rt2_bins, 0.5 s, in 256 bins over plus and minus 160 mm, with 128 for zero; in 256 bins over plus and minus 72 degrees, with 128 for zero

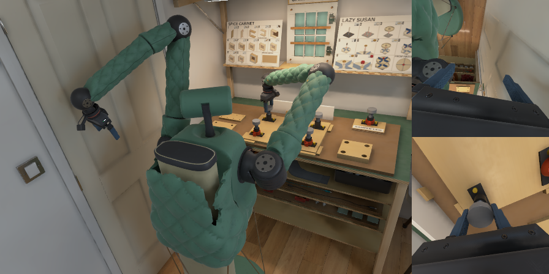R 854 61 121, 0 0 -100, -97 25 0, 49. L -120 427 426, 32 12 -94, 6 99 15, 110. Base. Camera -765 -585 991, 69 51 -51, 52 -84 -14

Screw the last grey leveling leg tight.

0 128 128 131 128 129 123 166 128 128 128 128 128 128 0 128 128 128
